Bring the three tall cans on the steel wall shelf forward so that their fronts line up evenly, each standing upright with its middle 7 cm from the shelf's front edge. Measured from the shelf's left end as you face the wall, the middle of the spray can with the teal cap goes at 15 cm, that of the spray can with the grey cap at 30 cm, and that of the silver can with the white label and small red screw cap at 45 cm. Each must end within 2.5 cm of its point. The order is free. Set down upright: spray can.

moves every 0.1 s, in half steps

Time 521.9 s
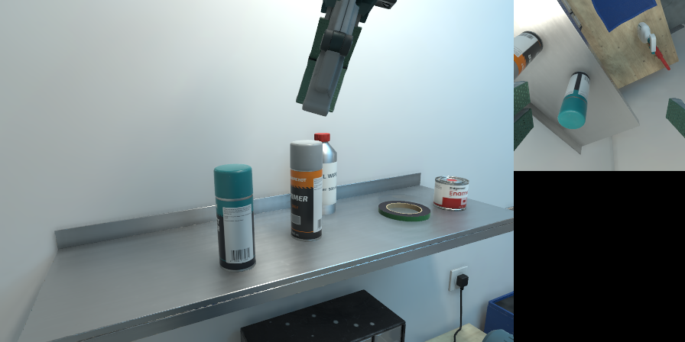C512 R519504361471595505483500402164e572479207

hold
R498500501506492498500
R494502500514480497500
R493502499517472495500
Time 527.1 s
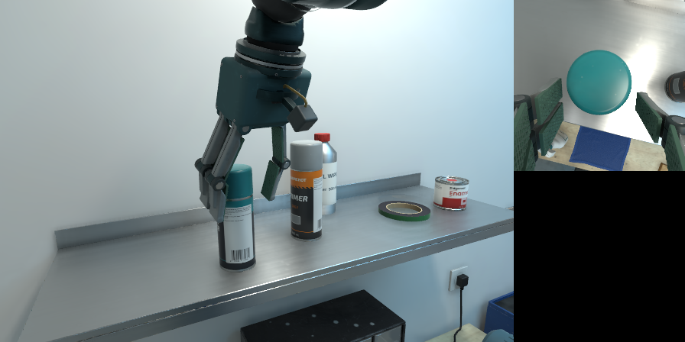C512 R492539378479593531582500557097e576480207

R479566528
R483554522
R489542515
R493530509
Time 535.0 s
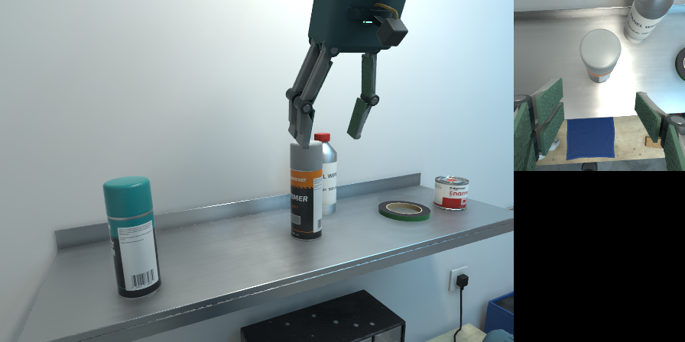C512 R530514390488592536595500531096e572479208

R486558545
R484568550
R483572554
R483574553
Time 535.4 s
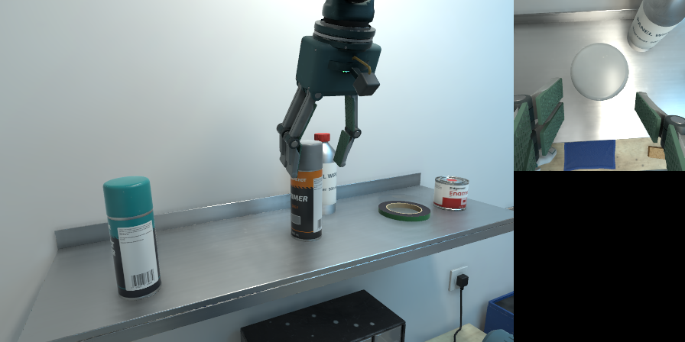C512 R526530401488593536595500531096e571479216

R483574548
R487568538
R492556527
R494542518
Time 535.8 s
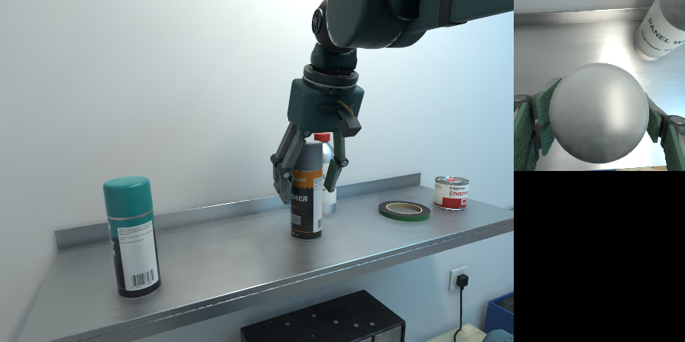C512 R524544409488593536595500531096e569478224

R496528510
R498514505
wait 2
R500498500500500500462
hold
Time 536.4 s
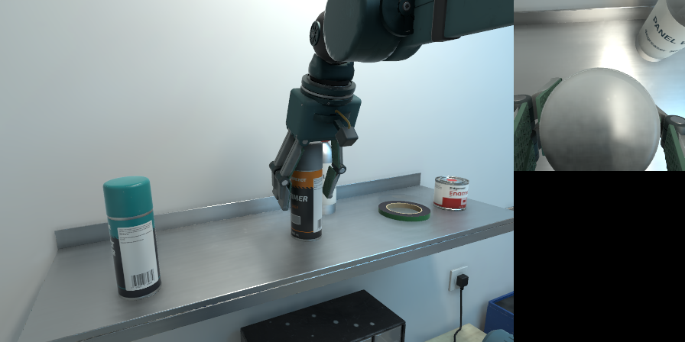C512 R523547410488592536595500531096e568478225

hold
hold
hold
hold
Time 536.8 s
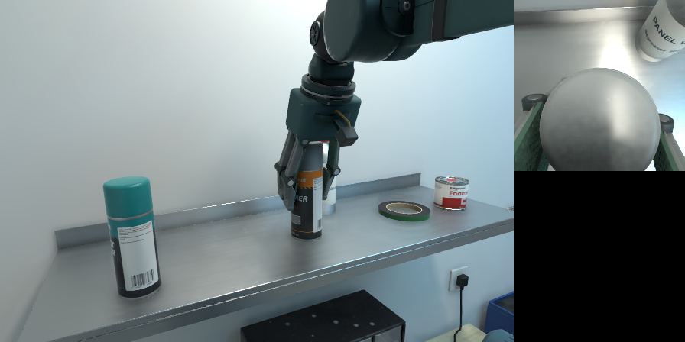C512 R523547410488592536595500531065e568478225

hold
hold
R500496500
R500488500
R500476500
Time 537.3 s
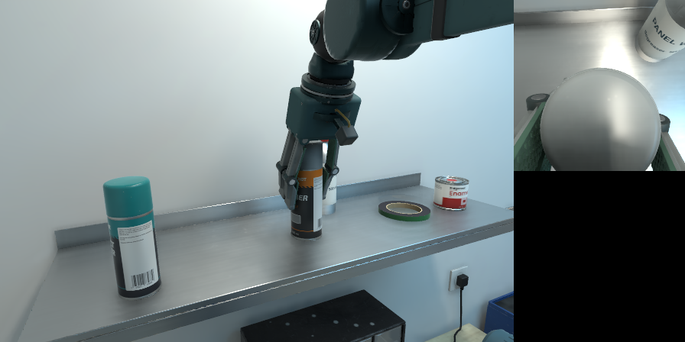C512 R523546410488593536595500531065e568478225

R499466498
R499470498
R501482497
hold
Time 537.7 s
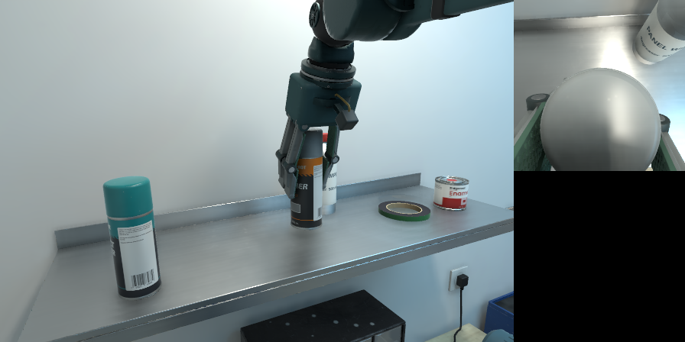C512 R523540410488593536595500531065e568478225

hold
R490498491
R477498481
R463498468
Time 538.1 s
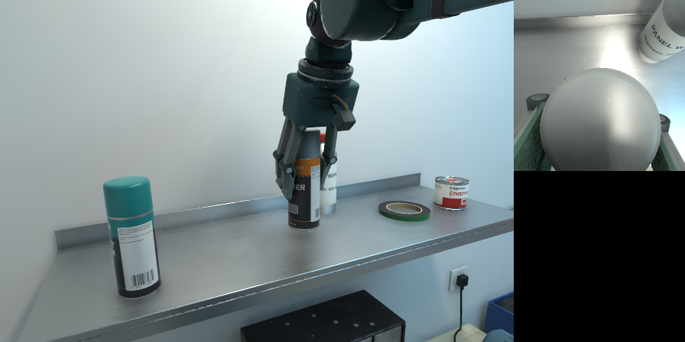C512 R521540408488592536595500531065e569478224

R453498459500498500500
R444496452498494501500
R438496450499492503500
R438496448499492503500
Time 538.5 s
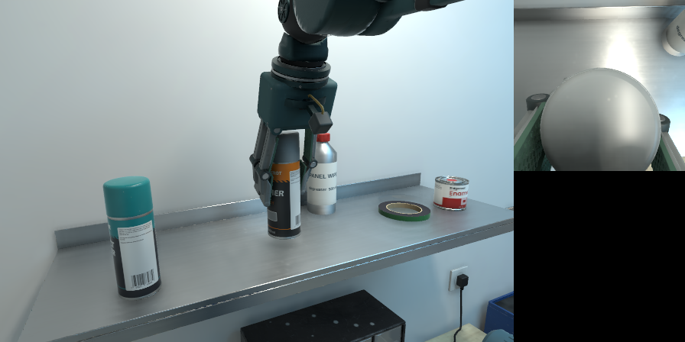C512 R509540398488592536594499533065e571479218

R437496446499490503500
R437496446498490501500
R438498448496490502500
R441504451
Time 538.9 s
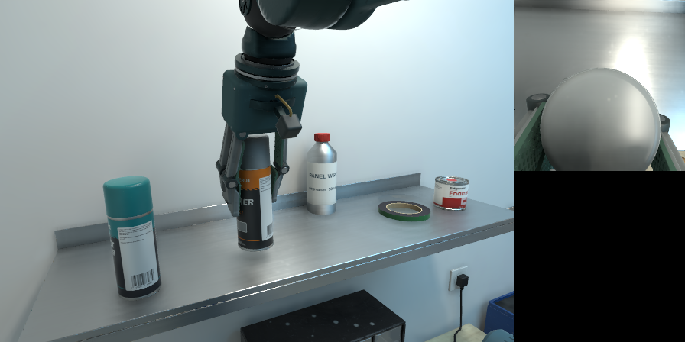C512 R496540388487592536592498538065e573479213

R450512456499496503500
R464520469
R479526480
R493524492
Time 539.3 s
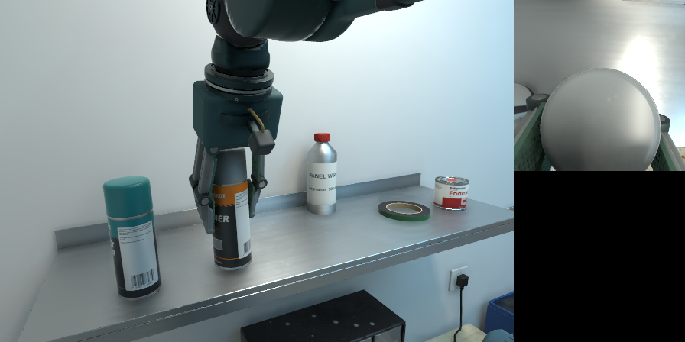C512 R486545379485592536591499540065e576479211

R498516496
R500506500498500501500
hold
hold
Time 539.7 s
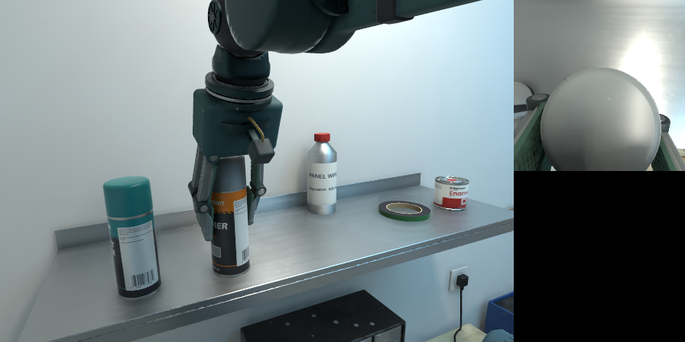C512 R486547379485593535591500541065e575479211

R500498500
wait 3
R500500500500500500531
hold
hold
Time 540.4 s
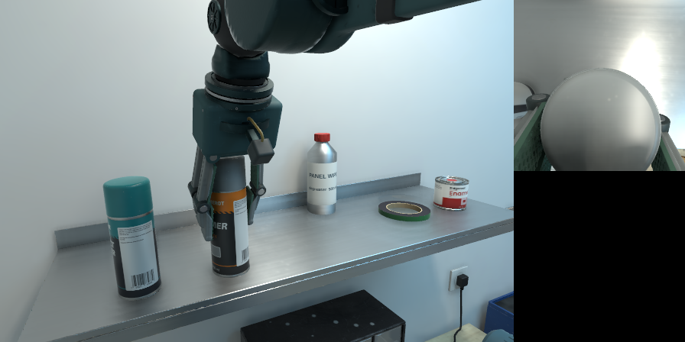C512 R486547379485593535591500541065e575479211

hold
hold
hold
hold
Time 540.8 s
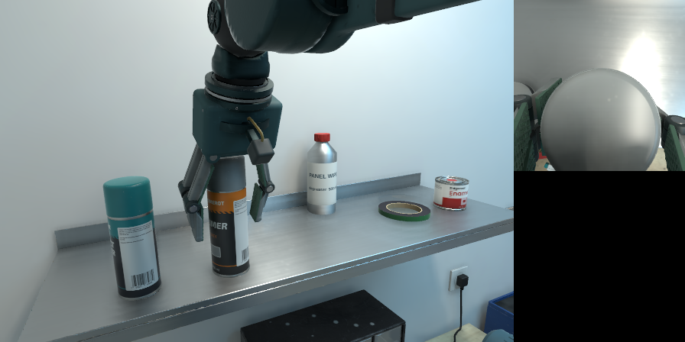C512 R486547379485593535591500541096e575479211

hold
R501496497
R506486489
R510472477
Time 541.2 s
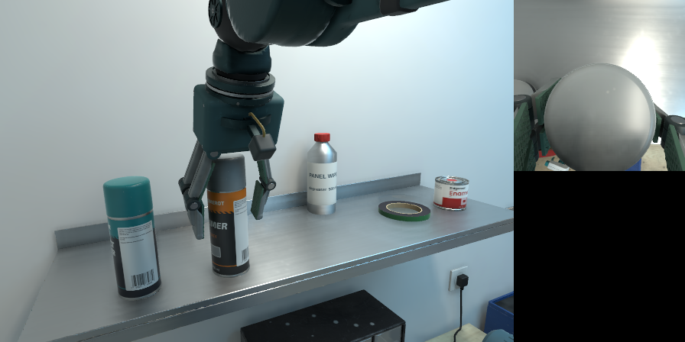C512 R486544377485593535591500541096e576479210

R516456465
R519440458
R524428449
R526424448
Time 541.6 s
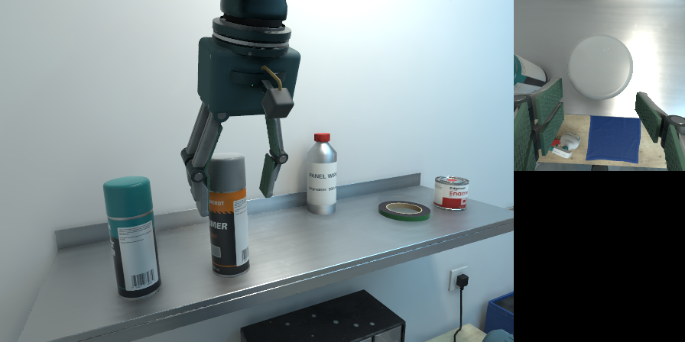C512 R490532369485593535591500541096e580480202

R530428457
R536436477
R542444498
R550454521
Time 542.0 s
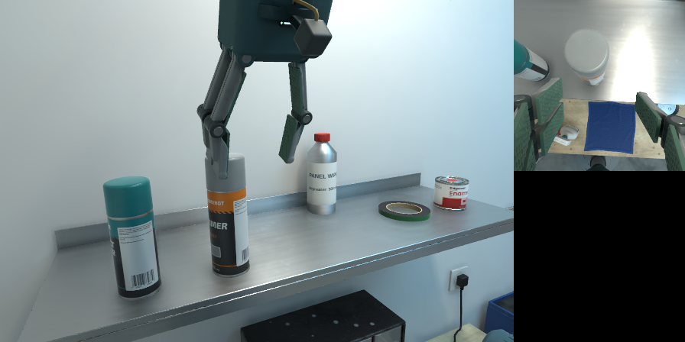C512 R500516363484593534591500541096e582481197

R558464546500498500500
R563470565
R565478575
R563484580504500498500
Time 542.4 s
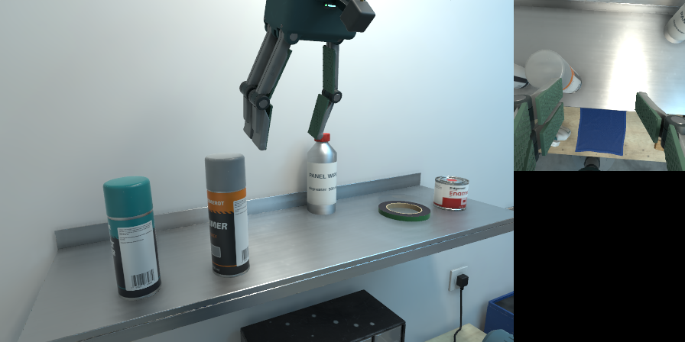C512 R513510377482593533591502543096e576480203

R566488581504498498500
R567490580503498497503
R566494583
R566498581503500497506
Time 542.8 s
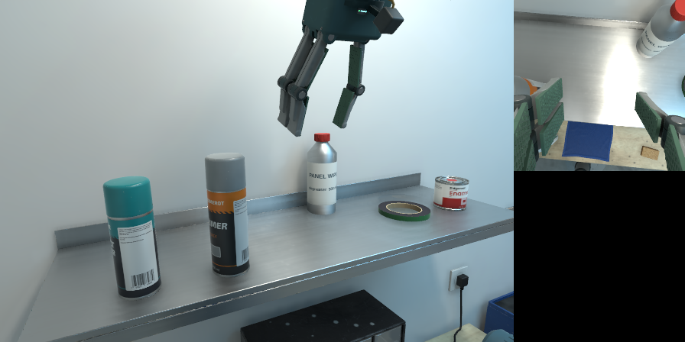C512 R528508395482593533590502545097e571479215

R566502581504500498500
R566504581506500498500
R567506580
R564508577503500497500
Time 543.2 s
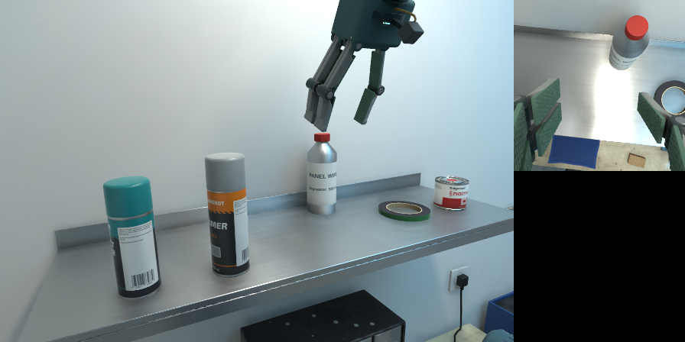C512 R542509412481592534589501546102e569479229

R557508572
R546508559
R534506540
R519504525
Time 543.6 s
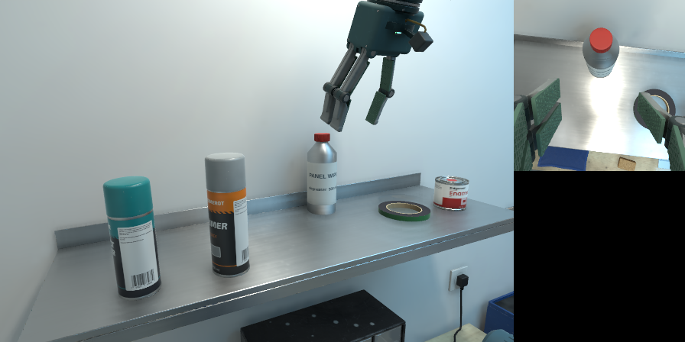C512 R552510423481592534589501546102e569480241

R508500510
hold
R500500500502500499500
hold
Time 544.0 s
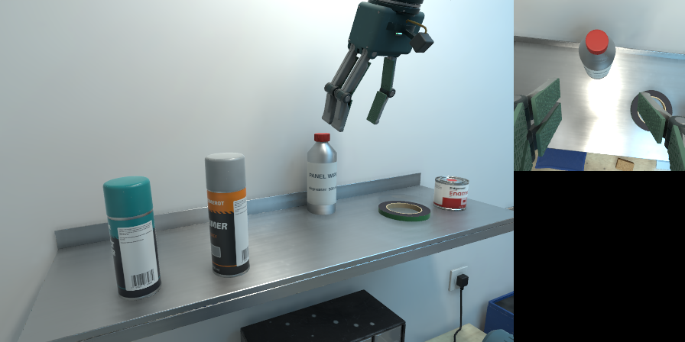C512 R552510424482592535589500546102e569480241

hold
R495512509
R487526521
R478544537
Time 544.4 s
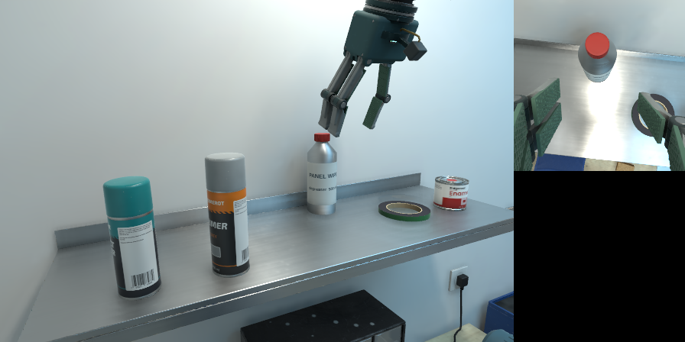C512 R550514427482592535589500546102e569480242

R473558546
R469566551500498500500
R467570552
R471574551
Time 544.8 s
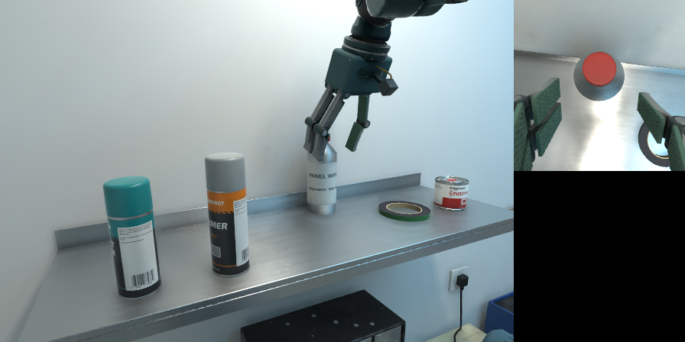C512 R544527437482592535589500547102e567481251

R474578547
R478570537
R483558527
R490542517
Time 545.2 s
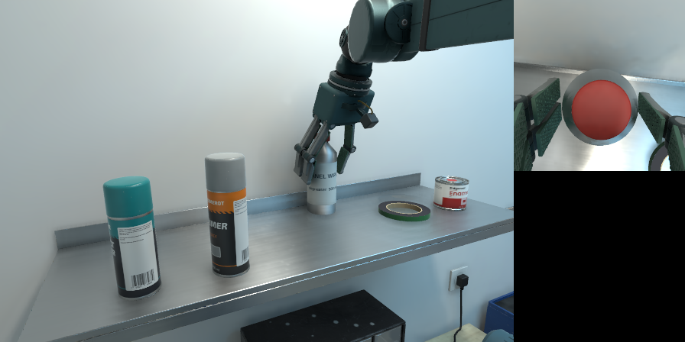C512 R539544446482592535589500546102e566483258

R494530511
R498514505
hold
R500498500500500500462
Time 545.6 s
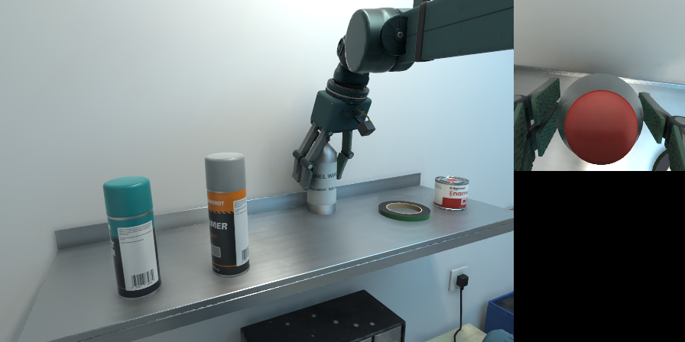C512 R538547447482592535589500547102e566483260

R500500500
hold
hold
hold
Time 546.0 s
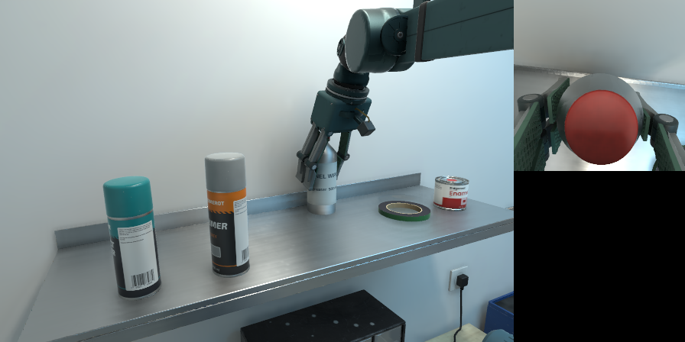C512 R538547447482592535589500546071e566483260

hold
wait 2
R500498500500500500492
R500492500
R500482500
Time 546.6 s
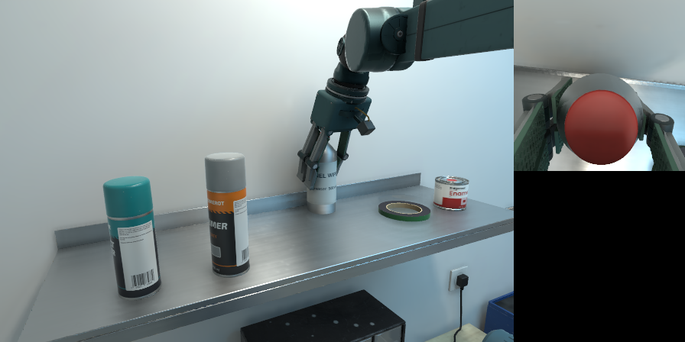C512 R538546447482592535589500547071e566483260

R499470498
R499466498
R502474499
R502488499
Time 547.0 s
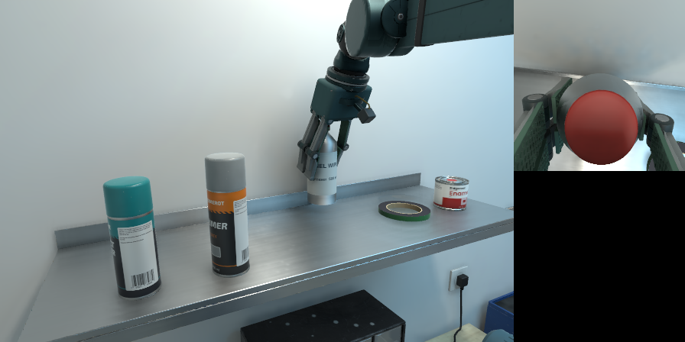C512 R539541447482592535589500547071e566483260

hold
hold
hold
hold
R496498484
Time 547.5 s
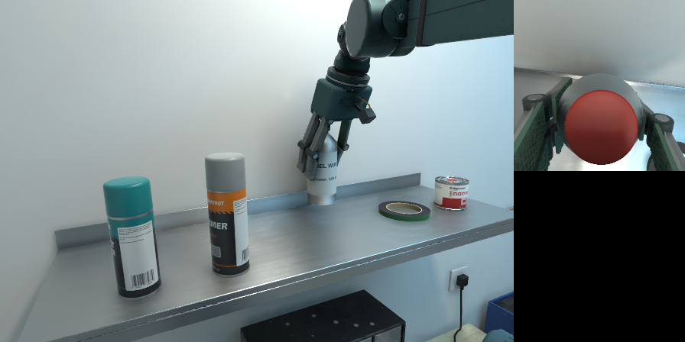C512 R538541447482592535589500546071e566483260

R490498465
R481496443
R478496429500502500500
R473496418498506501500
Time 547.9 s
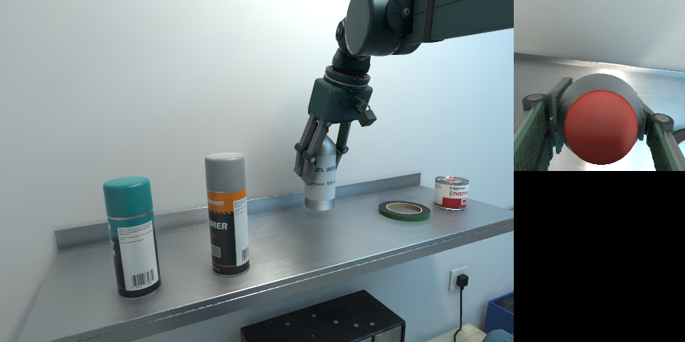C512 R535541436482591536589499546071e566481248

R473494414498508501500
R473496414497508499500
R473496412496510502500
R473496412496510502500
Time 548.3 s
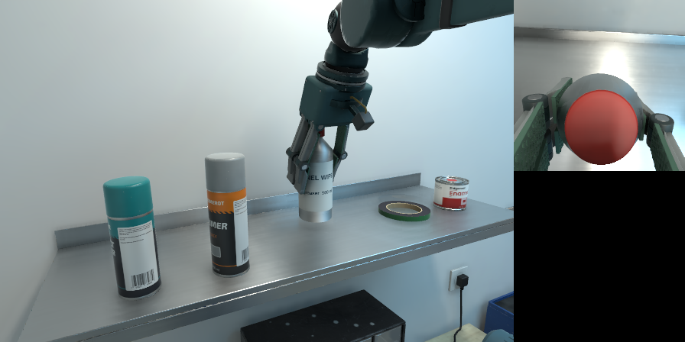C512 R529541417485591538592499539071e568479229

R473496412496508502500
R472500416496506502500
R474506422
R482518440
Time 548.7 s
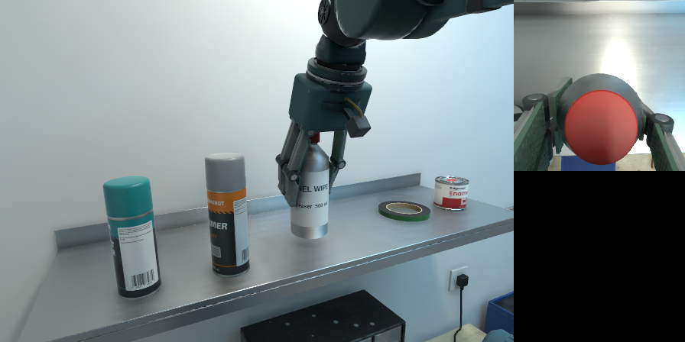C512 R522541398487591538594499534071e572479212

R489528463
R494526485
R498518494497500499500
R499508498
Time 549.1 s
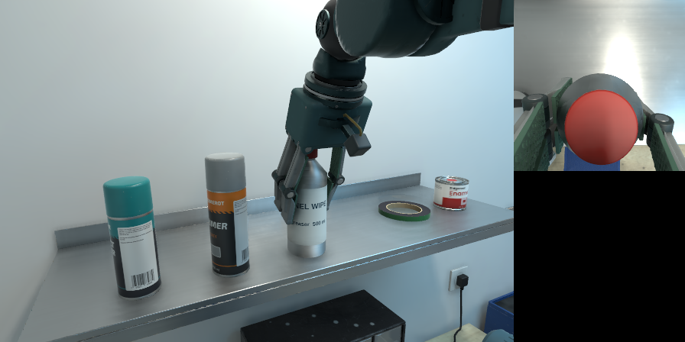C512 R521547393487592538594500534071e573479208

hold
hold
R500498500
hold
hold
hold
R500500500500500500531
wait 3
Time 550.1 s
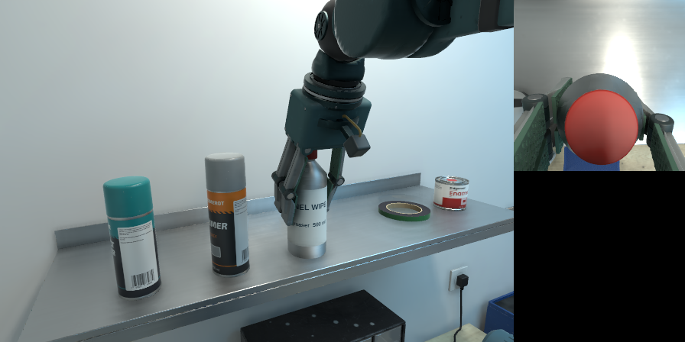C512 R521547393487592537594500534071e573479209

hold
hold
hold
hold
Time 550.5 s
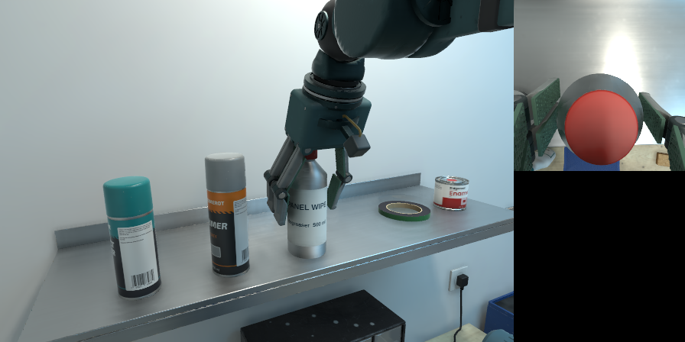C512 R521547393487592537594500534102e573479209

R501496497
R503482492
R506466482
R509446470
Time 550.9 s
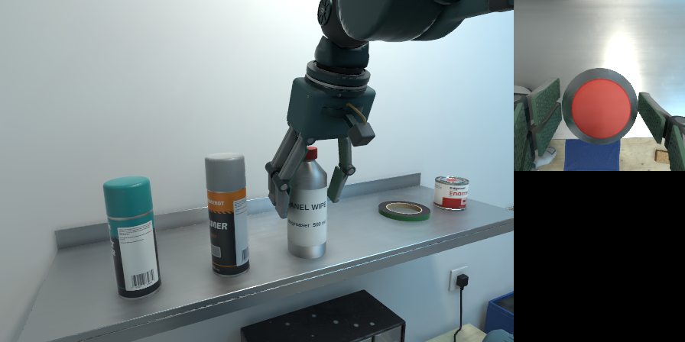C512 R522542390487592537594500534102e573479207

R515432457
R523428441
R527434428
R529444419
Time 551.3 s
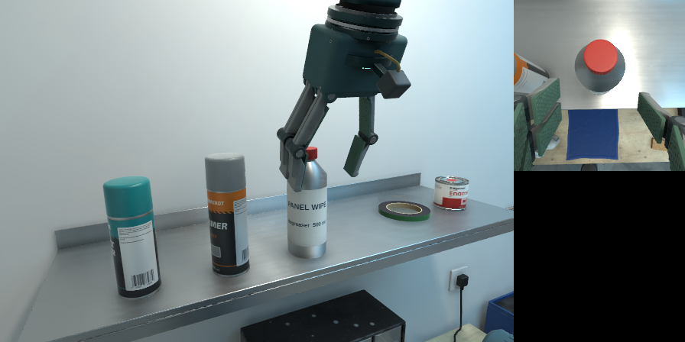C512 R527526376487592537594500534102e576481196

R531454416
R530464421
R525474434
R518482454
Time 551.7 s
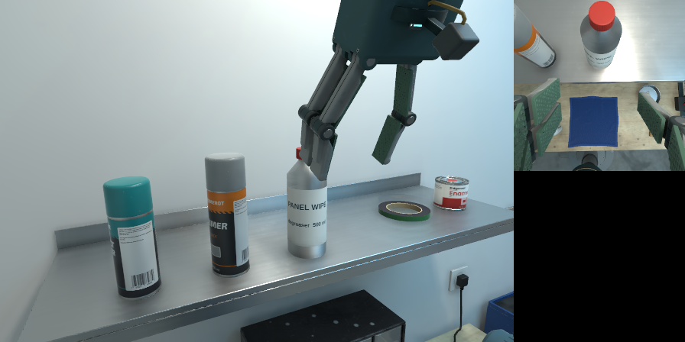C512 R532519362486591538594500534102e579485180

R512490471
R506496489
hold
hold
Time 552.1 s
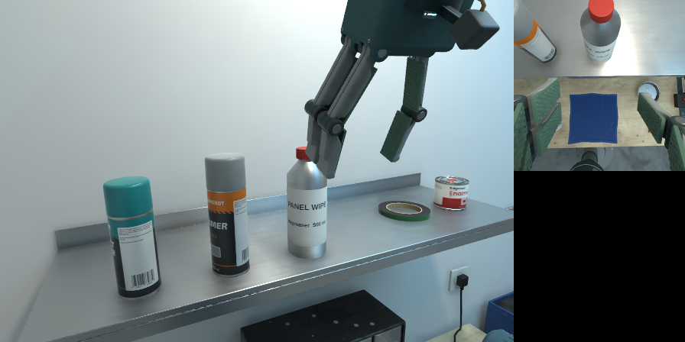C512 R533518358487592538594500534102e580486177

hold
hold
hold
hold
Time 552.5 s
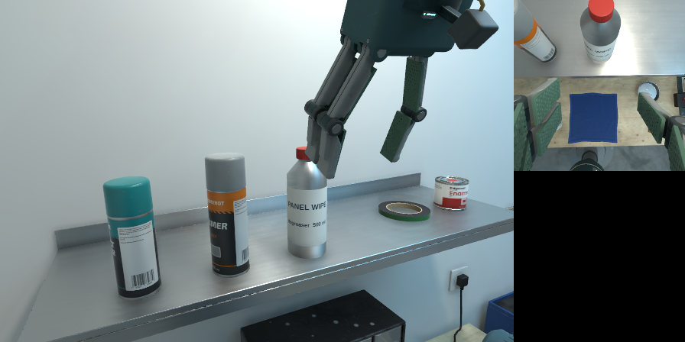C512 R533518358487592537594500534102e580486178

hold
hold
hold
hold
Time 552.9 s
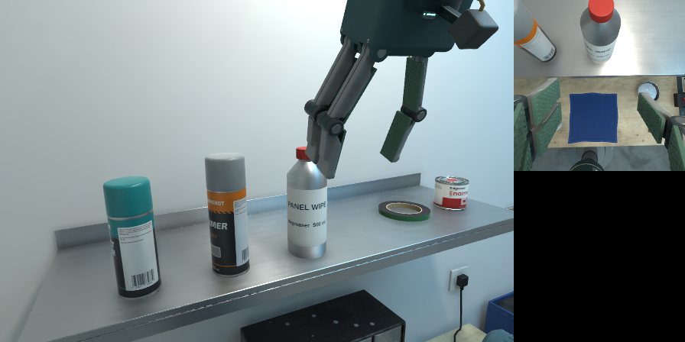C512 R533518358487592537594500534102e580486178

done
